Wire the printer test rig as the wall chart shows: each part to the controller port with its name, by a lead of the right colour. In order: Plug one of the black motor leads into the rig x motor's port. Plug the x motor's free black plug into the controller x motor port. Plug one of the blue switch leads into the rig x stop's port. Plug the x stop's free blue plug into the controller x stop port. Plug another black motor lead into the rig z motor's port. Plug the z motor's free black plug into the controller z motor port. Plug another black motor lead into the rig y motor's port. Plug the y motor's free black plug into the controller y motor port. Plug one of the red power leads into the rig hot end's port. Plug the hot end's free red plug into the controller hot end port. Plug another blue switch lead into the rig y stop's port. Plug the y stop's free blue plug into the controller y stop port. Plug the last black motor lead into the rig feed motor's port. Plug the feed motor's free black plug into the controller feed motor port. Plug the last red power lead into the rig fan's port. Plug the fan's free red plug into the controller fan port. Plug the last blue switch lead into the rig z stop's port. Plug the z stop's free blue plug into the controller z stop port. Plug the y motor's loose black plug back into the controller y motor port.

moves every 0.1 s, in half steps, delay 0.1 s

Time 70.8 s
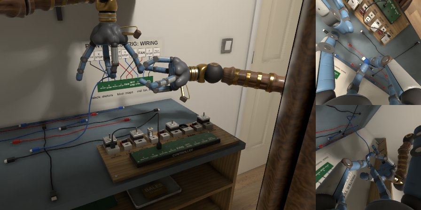C521 R485547461401500485500400500023t500479679i646500658m500522679r356500660e651547431 L459545457500600500545500411006t500513678i617500677m500487678r384500677e403487369

R420498489e433500541
R432498489e439500533
R452498491e458500523
R474500498e474498516
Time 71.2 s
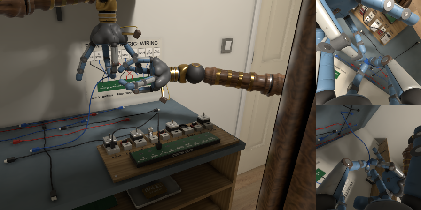C521 R467547458401500485500400500023t500479679i646500658m500522679r356500660e637548439 L459545456500600500545500411006t500513678i617500677m500487678r384500677e403487369

R488498500e486498508
Re492500502
hold
hold
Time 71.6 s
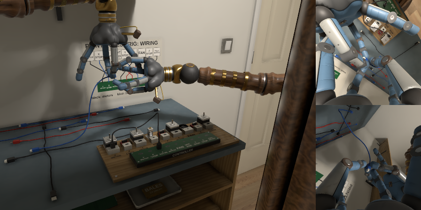C521 R463547458401500486500400500023t500479679i646500658m500522679r356500660e634547441 L459545456500600500545500411006t500513678i617500677m500487678r384500677e403487369

hold
hold
hold
L504498500
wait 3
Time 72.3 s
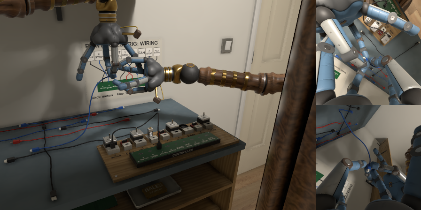C521 R463547458401501486499400500023t500479679i646500658m500522679r356500660e634547441 L459545457500600500545500411006t500513678i617500677m500487678r384500677e404487369

R504498498t500505500m500495500r498500498
R506498498
Rt500505500m500494500
Rt500505500m500494500r497500497
Rt500505500m500494500
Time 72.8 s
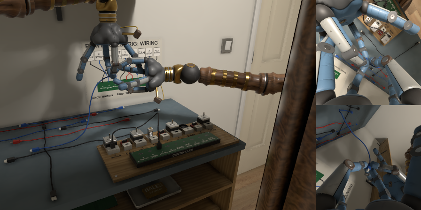C521 R464547458401501486499400500013t500484679i646500658m500517679r358500661e635547441 L459545457500600500545500411006t500513678i617500677m500487678r384500677e404487369

Rt500505500m500494500
Rt500505497m500492495
R502498498t500514491i495500505m500479486r499500499
Rt500522484i492500506m500467475r503500503
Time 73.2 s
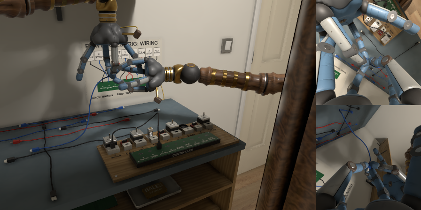C521 R464547458401501486500400500007t500487680i646500658m500514680r358500661e635547441 L459545457500600500545500411006t500513678i617500677m500487678r384500677e404488369

Rt500524483m500464473r507500505
Ri490500508r508500506
Ri494500504m500464473r508500506
Rt500522485i497500502r508500505 L500498498502500498500t500493496i499500500m500511494
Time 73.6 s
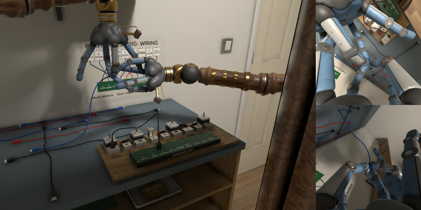C521 R464547458401501486500400500005t500489678i634500668m500513679r365500666e635547441 L459545457501600500545500411006t500513678i617500677m500487678r384500677e404488369

Ri498500501 L500498498506500490500t500498499m500504498
L496498496510500476500t500501500i501500500m500499500
Rr506500503 L492500492519500458500t500501500i501500500m500499500
Rr507500504 L490504490529500443500t500502500m500498500e502598384
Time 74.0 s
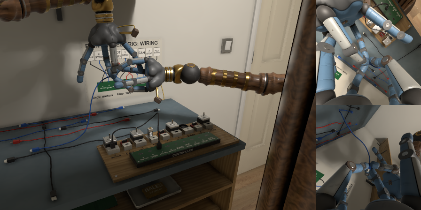C521 R464547458401500486500400500005t500489678i626500673m500513679r373500672e635547441 L459544457510599504545500411008t500514679i616500677m500486679r384500677e403492364

L488506492533500435500t500502500m500498500
Ri504500497r506500503 L490506492535500433500t500503500m500497500
L492510494535500431500i503500498r496500498
L494512496533500431500t500502500i516500491m500497500r484500491
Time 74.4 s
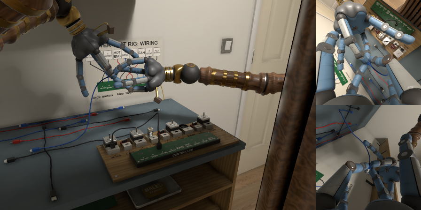C521 R464547458401501486499400500005t500489678i624500674m500513679r380500675e635547441 L458545456553581526544499410013t500516679i617500677m500484679r384500677e407516338

L498514498533500431500i519500489r481500489e589608462
Rr502500501 L500514498535500431500t500501500i520500488r481500488e594596482
L500514498535500431500i514500489r485500489e594584502
L502516498531500433500t500501500i510500492r489500491
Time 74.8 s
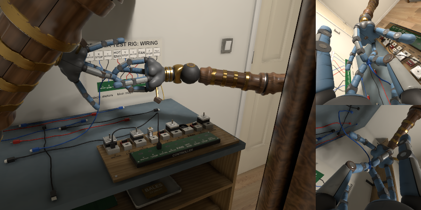C521 R464547458401501486499400500005t500489678i623500675m500513679r382500677e635547441 L458546456584535541544500410018t500518679i635500666m500481679r366500667e426540328

L502512498525500448500r493500494
L504508498517500464500i504500497r496500497
L506504498508500480500
L506500498504500494500
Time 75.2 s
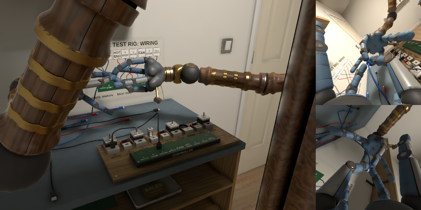C521 R464548458401501486499400500005t500489678i623500675m500513679r384500677e635547441 L457548456589490544544499410019t500519679i646500658m500481679r354500658e443552332

hold
hold
Lt500499500m500501500
Lt500496500m500505500
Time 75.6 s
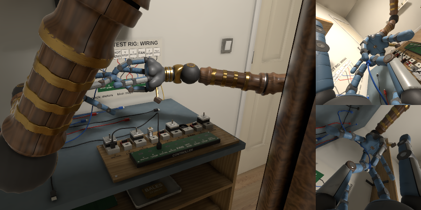C521 R464547458401501486499400500005t500489678i623500675m500513679r384500677e635547441 L458547456589488544544500410018t500519679i646500658m500481679r354500658e443552332

hold
Lt500496500m500505500
Lt500496500m500505500
Lt500496500m500501499
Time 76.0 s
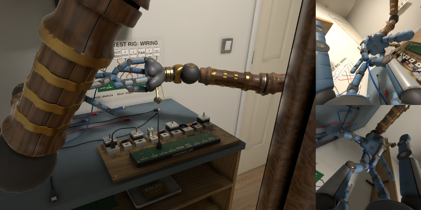C521 R464547458401501486499400500005t500489678i623500675m500513679r384500677e635547441 L458548456589489544544500410009t500514679i646500658m500485680r354500658e443552332

Lt500498499m500506497
Lt500484490i497500502m500525484r502500502
Lt500473481i494500505m500541470r506500505
Lt500468476i492500506m500546460r509500508
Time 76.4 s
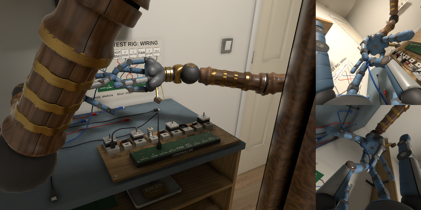C521 R464547458401501486499400500005t500489678i623500675m500513679r384500677e635547441 L458548456589489544544500410005t500512678i643500660m500488678r356500660e443552332

Li492500506r509500507
Rm499463472r501500500 Lt500469476i492500506r508500506
Li492500506r508500506
Li492500505r508500505
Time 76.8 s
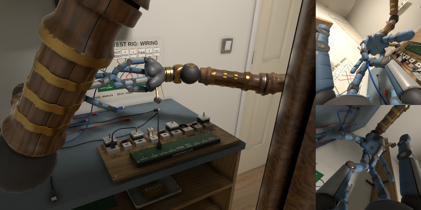C521 R464547458401501486499400500005t500488678i623500675m500513679r385500677e635547441 L458548456589489544544500410004t500512678i633500667m500488678r367500668e443552332

Li492500505r507500505
Rt500519488i506500497m499468477 Li492500505r504500502
Rt500508496i503500499m500486492 Li492500505r504500502
Rt500499500i499500500m500501500 Li492500504r499500499
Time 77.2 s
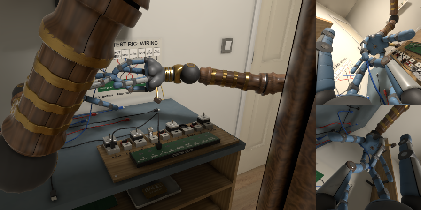C521 R464547458401501486499400500005t500488678i625500674m500513679r385500677e635547441 L458548456589489544544500410004t500512678i625500673m500488678r373500672e443552332

Ri497500502
Rt500499499m500501499 L502498498
Rt500498499m500501499 Li497500501r494500496
Rt500496499i507500496m500504499r493500497
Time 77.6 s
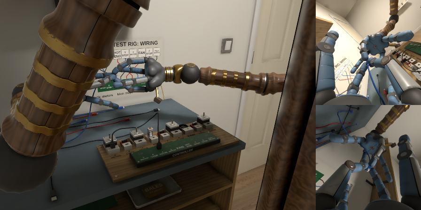C521 R464547458401501486499400500010t500486678i622500676m501516679r385500677e635547441 L458548456589489544544500410004t500512678i618500676m500488678r376500674e443552332

Rt500492500i509500494m499507499r483500491
Rt500494501i515500489m499506500r483500491
Ri511500492r484500490
Ri517500487m500501501r486500489
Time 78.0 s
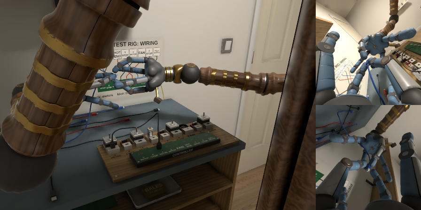C521 R464547458401501486499400500024t500479679i630500670m500522678r367500668e635547441 L458548456589488544544500410004t500512678i616500677m500488678r376500674e443552332

R510498500r488500491
R522498500r491500493
R550496505i508500493e536502481
R580496509i505500496e561498469
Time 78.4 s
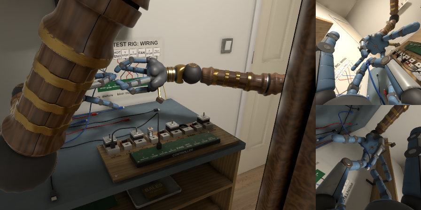C521 R467547458401501486499400500024t500478679i642500662m500522679r355500658e636548440 L458548456589488544544500410004t500512678i616500677m500488678r376500674e443552332

R604498514i504500496e582482476 L506500494502506508500
R618498516i502500498r499500499e594472476 L510504488506514520500
R626492526e591474466 L514508480511526536500
R625484538r498500498e579480457 L519514472517538552500
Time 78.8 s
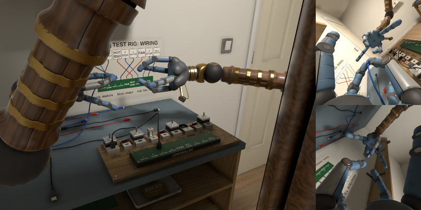C521 R490547462401501487499400500024t500478679i646500658m500522679r356500659e655544434 L459549454593497537537507407004t500512678i616500677m500488678r376500674e440550333

R605482538e559482465 L523516466521544562500
R575484529e536486477 L525516462523546564500
R546490519e518494490 L525518460523548566500
Re504500500 L527518460521548568500e446440523
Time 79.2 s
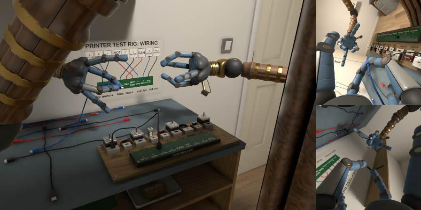C521 R511544470401501487499400500024t500478679i646500658m500522679r356500659e671539425 L465555444590544504489533406004t500512678i616500677m500488678r376500674e423536339

L529518461521548566500e452442521
L529518459521548566500e458446519
R502498498 L531518459523546566500e464450521
L533518459523546566500
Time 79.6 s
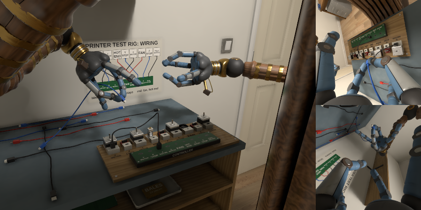C521 R512544471401501486499400500024t500478679i646500658m500522679r356500659e670539425 L469561436560579489446530421004t500511678i616500677m500488678r376500674e416527342

L531522459521546564500
L529526461519544560500
L523544468515534546500e477448536
L514566480509520528500e482458524
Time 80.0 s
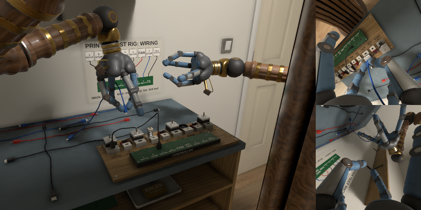C521 R512544471401500486500400500024t500478679i646500658m500522679r356500659e671539425 L474567428513599491414507449004t500511678i616500677m500488678r376500674e410517347

L506576488504510514500e498492508
L502576494e510518496
L500560496
L500540498
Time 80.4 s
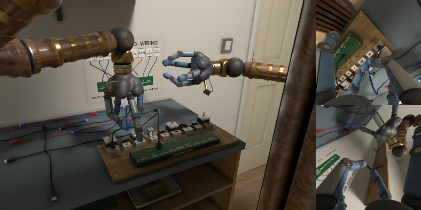C521 R512544471401501486499400500024t500478679i646500658m500522679r356500659e670539425 L475586426503600493411500455004t500511678i616500677m500488678r376500674e409515349

L502520498
hold
L500500498
hold
hold
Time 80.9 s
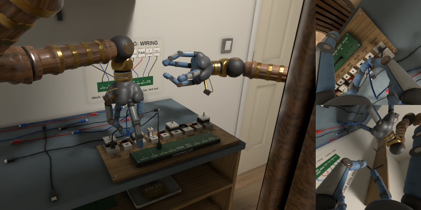C521 R512544471401500486500400500024t500478679i646500658m500522679r356500659e670539425 L475588426503600493411500455004t500511678i616500677m500488678r376500674e409516348

L500500498
L500510500
L500522500
L500524500
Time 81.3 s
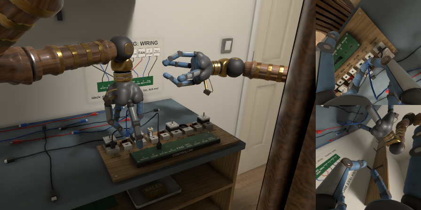C521 R512544471401500486500400500024t500478679i646500658m500522679r356500659e670539425 L475590426503600493411500455004t500511678i616500677m500488678r376500674e410517348

L498518498
L498512498
L500510498
L502510498
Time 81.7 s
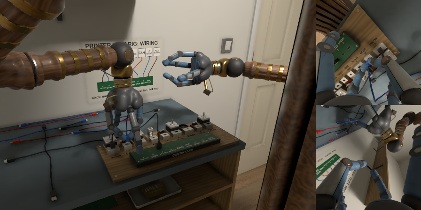C521 R512544471401501486500400500024t500478679i646500658m500522679r356500659e670539425 L474594427503600493411500455004t500511678i616500677m500488678r376500674e411518347

L500508498
L500506498
hold
hold
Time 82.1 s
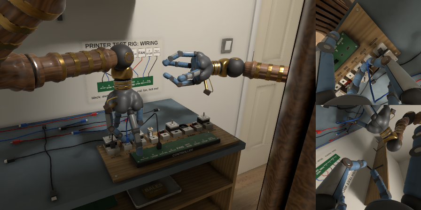C521 R512544470401500486500400500024t500478679i646500658m500522679r356500659e670539425 L474595426503600493411500455004t500511677i616500677m501488678r376500674e411519347

L502506498
L502510498
L502512498
L502514498
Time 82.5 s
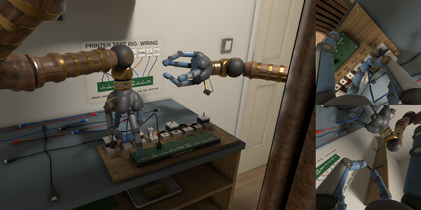C521 R512544470401500486500400500024t500478679i646500658m500522679r356500659e670539425 L474596426503600493411500455004t500511677i616500677m501488678r376500674e411519347

hold
hold
L500510498
hold
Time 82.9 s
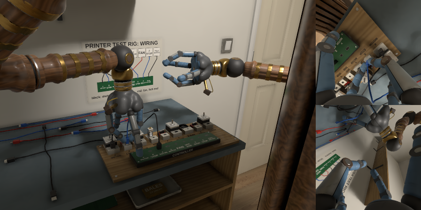C521 R512544471401500486500400500024t500478679i646500658m500522679r356500659e670539425 L474596426503600493411500455004t500511677i616500677m501488678r376500674e411519347

hold
L502508498
L502510498
hold
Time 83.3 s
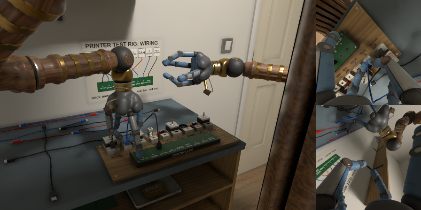C521 R512544471401500486500400500024t500478679i646500658m500522679r356500659e670539425 L474597427503600493411500455004t500511677i616500677m501488678r376500674e411519347

hold
hold
Lt500506498i495500501m500501497r495500497
Lt500512499i493500502m500492501r493500496
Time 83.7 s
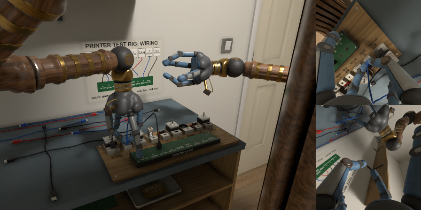C521 R512544471401500486500400500024t500478679i646500658m500522679r356500659e670539425 L474597427503600493411500455005t500512677i615500677m501488678r375500674e411519347

Lt500512499i493500502r495500496
Lt500513500i492500502m500491501r498500498
Lt500503502i493500501m500492500r498500498
Lt500499503i493500501m499496500r494500496
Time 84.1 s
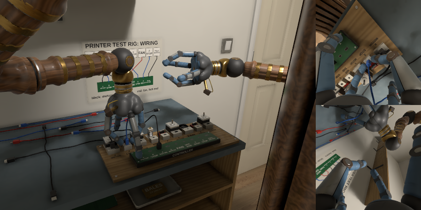C521 R512544471401500486500400500024t500478679i646500658m500522679r356500659e670539425 L475598427503600493411500455027t500525676i605500679m501479678r376500674e412520347

Li494500500m499498501
Li493500500m499501501r493500496
Li493500500r496500497
Li493500500r499500499
